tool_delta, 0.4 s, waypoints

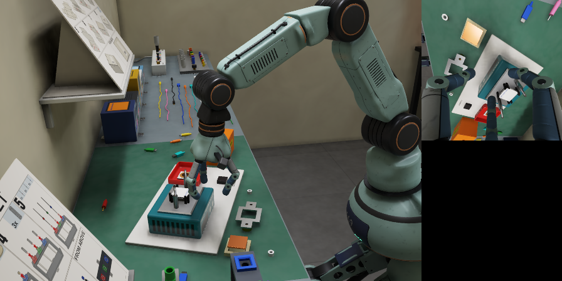R -25 523 858, -8 100 2, -97 -8 23, 67, tips 0 -42 146, 36 21 147, -36 21 147. Base. Camera 1469, -2 42 91, 100 4 0

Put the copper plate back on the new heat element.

R548406574500500499501t500500500i500500500m500500500 B500500500
